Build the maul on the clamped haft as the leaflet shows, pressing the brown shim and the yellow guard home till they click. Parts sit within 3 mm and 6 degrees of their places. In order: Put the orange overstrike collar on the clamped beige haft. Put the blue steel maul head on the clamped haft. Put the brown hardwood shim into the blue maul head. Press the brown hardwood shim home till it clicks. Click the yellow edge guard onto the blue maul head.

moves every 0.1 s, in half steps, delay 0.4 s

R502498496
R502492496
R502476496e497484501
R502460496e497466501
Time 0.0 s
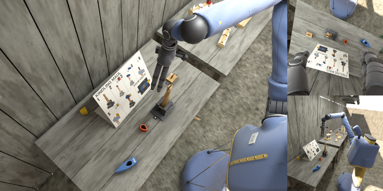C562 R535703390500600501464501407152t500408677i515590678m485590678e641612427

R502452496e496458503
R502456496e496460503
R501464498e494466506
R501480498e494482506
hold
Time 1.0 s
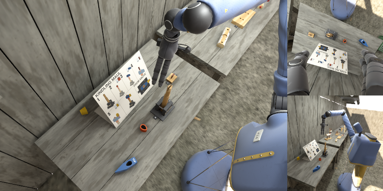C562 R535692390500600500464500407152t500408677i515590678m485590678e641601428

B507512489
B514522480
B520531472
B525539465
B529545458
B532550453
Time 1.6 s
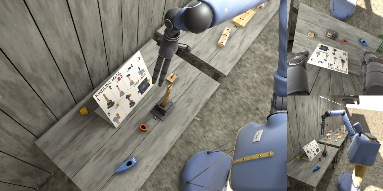C562 R535692391500600500463500407152t500408677i515590678m485590678e641601426

B535554451
B536555450
R489502494 B535555451
B534553453
B531549456
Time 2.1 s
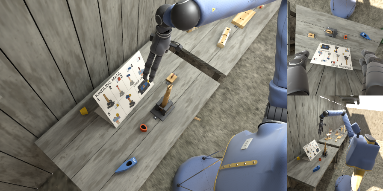C562 R527692395500600500450501413152t500408677i515590678m485590678e638601416

B527542461
B522534467
B517525476
B511516485
B504507494
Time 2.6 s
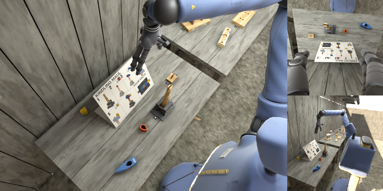C562 R516693403501600500436501423152t500408677i515590678m485590678e631601404

hold
hold
hold
hold
R498516487t500504500i500496500m500496500
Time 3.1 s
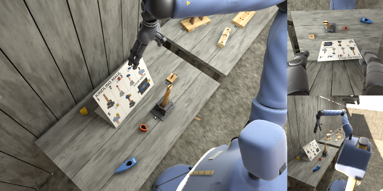C562 R515692408501600500430500429152t500408677i515590678m485590678e629601399

R501536478t500512500i500488500m500488500
R504562468500498500500t500512500i500489500m500489500
R503580461t500510499i500490499m500490499e496532541
R502588455500496500500t500507499i500490499m500490499e491534541
R503590454t500506500i500489500m500489500e486538542
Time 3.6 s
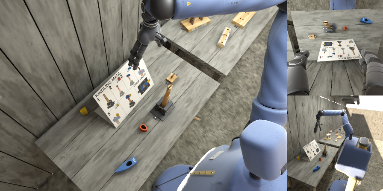C562 R515693407501600500430501429152t500409677i515589678m485589678e628602400

R503590452499496502500t500506500i500488500m500488500e483540543
R503592452499496502500t500507500i500488500m500488500e478540540
R503592454500496500500t500507500i500488500m500488500e471540537
R503590454500496500500t500508500i500488500m500488500e467540532
R501592453499496502500t500508500i500488500m500488500e465540531
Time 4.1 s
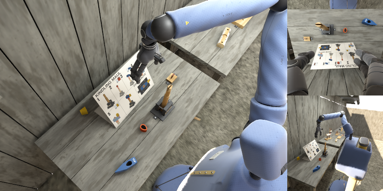C562 R516715397501600501431501427121t500426677i515570678m485570678e626609409

R503592454499496502500t500509500i500490500m500490500e460540531
R504592455500496500500t500509500i500495500m500495500e453542527
R502592455500496500500t500510500i500497500m500497500e448544524
R502592455499496502500t500510500i500498500m500498500e449546522
R502590455499494502500t500503500i500496500m500496500e446546520
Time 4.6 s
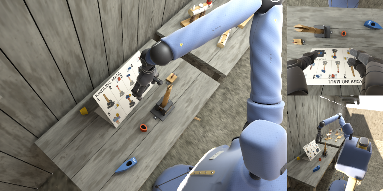C562 R517744384501600501434501425088t500438677i515549678m485549678e614621419

R503592456t500516498i500486498m500486498e440550518
R503594456500496500500t500503500i500498500m500498500e435554515
R504594459500496500500i500504500m500504500e436556513
R502592462499496502500i500507501m500507501e438558509
R501592469e441562511
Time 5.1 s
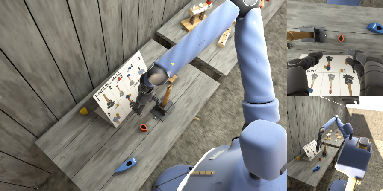C562 R517767373501600501437501422071t500451677i515545678m485545678e602629422

R502586476500498500500e446564512
R501568485e459552509
R500544491
R502520496
hold
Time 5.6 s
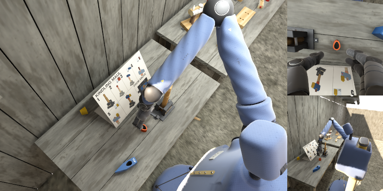C562 R518793363501600501440501420067t500454677i515544678m485544678e583644424

hold
R499496497
hold
hold
R499496497
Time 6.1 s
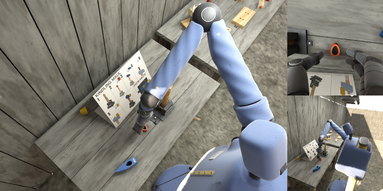C562 R518804361501600501440501420068t500454677i515544678m485544678e577652425

R500496496
R500496496
hold
hold
hold
R503516499t500505500i500495500m500495500
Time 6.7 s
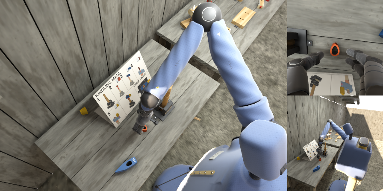C562 R518804361501600501440501420068t500454677i515544678m485544678e577652425

R505534498499498502500
R503544499t500505500i500495500m500495500
R501546498t500505500i500495500m500495500e482536508
R499542497t500505500i500495500m500495500
R500532496t500505500i500495500m500495500
R502516496t500505500i500495500m500495500
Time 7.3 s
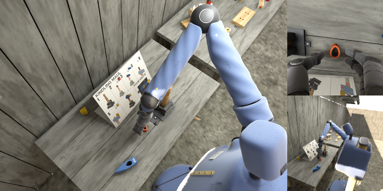C562 R519809361500600500441500419060t500458677i515540678m485540678e576655426

R501504498t500505500i500495500m500495500
Rt500505500i500495500m500495500
Rt500505500i500495500m500495500
Rt500505500i500495500m500495500
Rt500505500i500495500m500495500
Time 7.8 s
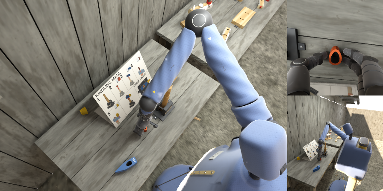C562 R519818361500600500441500419045t500465677i515533678m485533678e571662427

Rt500505500i500495500m500495500
Rt500501500i500495500m500499500
Rt500504499i500497499m500497499
Rt500512496i500492497m500491497
Rt500519492i500487495m500486495
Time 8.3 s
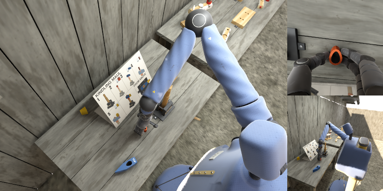C562 R519818361500600500441500419031t500473677i515526678m485526678e571662428

Rt500520492i500486495m500485495
R499494497i500485495m500484495
R501476498
R501452498500496500500
R506424501500488500500e540442494
R510404507500478500500e554424488
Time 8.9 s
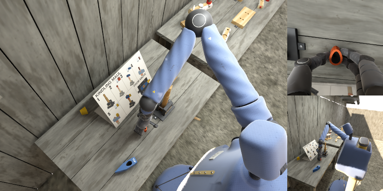C562 R519818361500600500441500419027t500475676i515524678m485525678e571662428

R514394512500466500500
R516392516501458498500
R519394519501454498500i500489496m500482494e576428489
R519394519501452498500e581430485
R521394520501450498500e586436485
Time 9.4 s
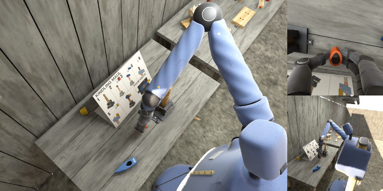C562 R520803362500600500449500414027t500475676i515522677m485526678e580650426

R523394521501450498500e586440485
R521394520499452497500e585444482
R521396520499456497500e582450479
R522396523501458498500e583454477
R523396524501458498500i500492497m500481493e581456476
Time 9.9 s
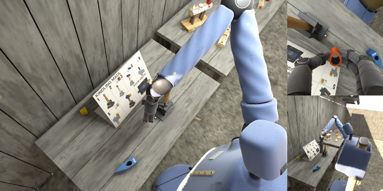C562 R525774368500600500489500401026t500475676i515520677m485526678e602630423

R528400529501458498500e583462477
R535408537501458498500e586474485
R546424550501454498500e586506513
R557444563501452498500e588520523
R561478567501456498500e580526525
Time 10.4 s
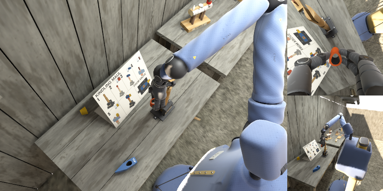C562 R531746375500600500531500405026t500475676i515520677m485526678e626616417

R560506562501462498500e564548542
R541526543501474498500e535550544
R520534522502488496500e509534530
R504522505e497514514
R502506496503500499500
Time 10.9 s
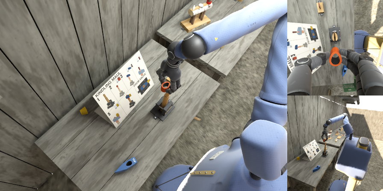C562 R545729390500600500568500427026t500475676i515520677m485526678e650616418

R502498496
hold
hold
hold
R502502501497504501500
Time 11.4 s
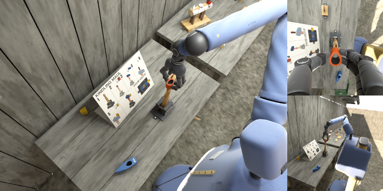C562 R550735396501600500576499436026t500475676i515520677m485526678e654624424

R506506506495506502500
R510508507493506501500
R508506507493506501500
R504502502
hold
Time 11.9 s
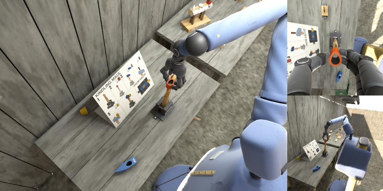C562 R551735397501600500576499435026t500475676i515520677m485526678e655624425

hold
hold
Ri500493498m500480493
R501504498
R502512496501500503500
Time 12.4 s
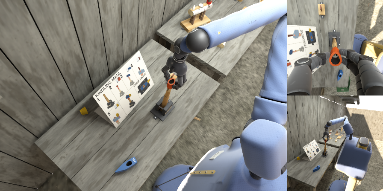C562 R552737398500600495573497432026t500475676i515520677m485526678e658628428

R502520496
R502524496
R499532497e493514512
R499540497e491516513
R500546496
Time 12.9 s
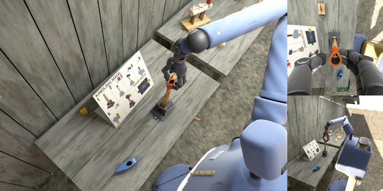C562 R552738398499600495573497432026t500475676i515521677m485526678e659629429

R499548497
R501548498
R502546496
R500544496e489522517
R499538497e489528519
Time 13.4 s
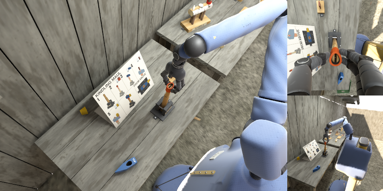C562 R552748398499600495573498432026t500475676i515521677m485526678e656633432

R500526496e496534520
R501512498
hold
hold
Rt500514496i500495499m500484495
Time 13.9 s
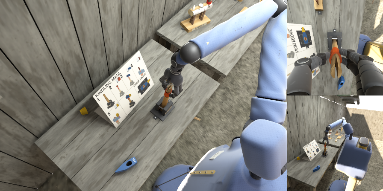C562 R552761398499600495573498432026t500475676i515521677m485526678e651639437

R501498498t500505499i500498500m500494499
R502496496t500499500i500501500m500501500
R500494496t500498500i500502500m500502500
R499478497t500497500i500503500m500503500
R499454497t500497500i500504500m500504500
R500424496t500488500i500514501m500511500
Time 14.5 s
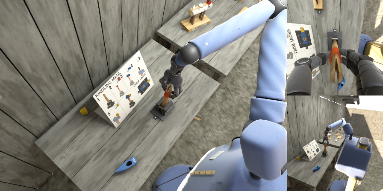C562 R552763398499600495573498432027t500475676i515521677m485527679e652642438

R499404493500498500500t500483500i500520500m500515499e530460471
R492400482500490500500i500516500m500511499e515452465
R480410466500476500500i500509500e494452465
R462438441502454501500i500504500e463454468
R451466419502438501500e437460473
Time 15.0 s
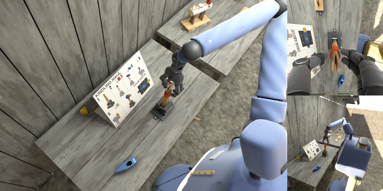C562 R552754398498600495573498432040t500468677i515528678m485533679e655638436

R446492407502434501500e422468476
R444510406501432503500e417476480
R447524410501432503500e411486483
R450536411501432503500e407494486
R453548415500430504500e406500485
